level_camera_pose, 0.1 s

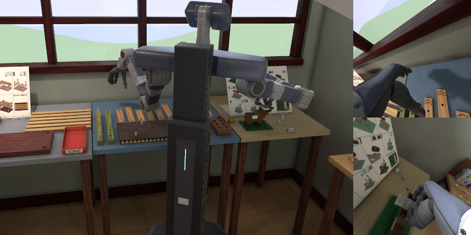R 508 683 1803, -4 99 12, 98 2 20, 13, tips 17 27 106, 17 66 108, 6 43 74, -10 40 66, -21 39 60. L -323 637 1974, 0 100 0, 68 0 -73, 96, tips 15 12 123, 21 -106 124, 4 -106 125, -13 -107 122, -28 -104 102. Base. Camera 804, 1 39 92, 100 -3 0
R627671701496599512598502520013t500500500i500500500m500500500r500500500l500500500 L419659744500600500568500427096t500500500i500500500m500500500r500500500l500500500 B500500500

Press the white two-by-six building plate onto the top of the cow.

R627671700497599512598501520009t500502500i501496500
